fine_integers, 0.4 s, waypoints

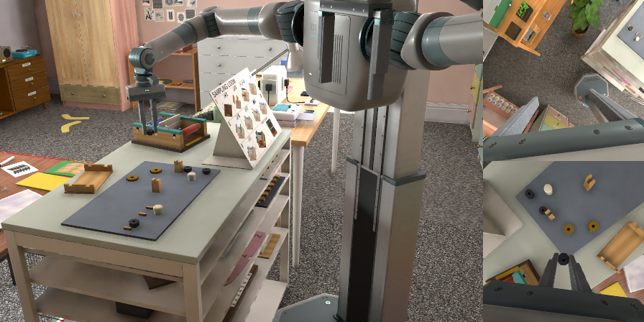R 484 -553 141, 0 1 -100, 100 -3 0, 26. L 384 419 496, 0 0 -100, 0 -100 0, 128. Base. Camera 924 1087 698, -41 -83 -38, -89 45 -2
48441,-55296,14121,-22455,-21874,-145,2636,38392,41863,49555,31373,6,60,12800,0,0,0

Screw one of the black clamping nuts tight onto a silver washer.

39971,-67003,15339,-17804,-25765,-140,53,38407,41854,49553,31369,5,55,12800,-3,17,1
